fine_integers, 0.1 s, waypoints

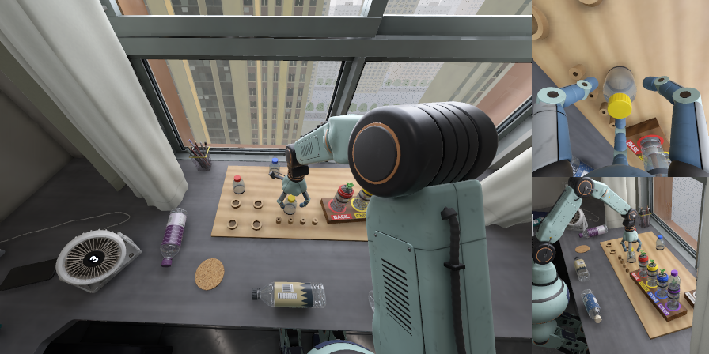R 475 115 79, 0 0 -100, 58 -81 0, 71, tips 0 -44 147, 38 22 147, -38 22 147. Base. Camera 55 212 691, 67 1 -74, 2 -100 0
47519,11458,7943,29888,9576,-25,7149,0,-4367,14669,3819,2178,14664,-3784,2166,14661,0,0,0

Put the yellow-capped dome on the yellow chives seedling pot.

47522,11459,5643,29841,9576,50,7267,0,-4383,14670,3853,2188,14668,-3790,2152,14665,0,60,0
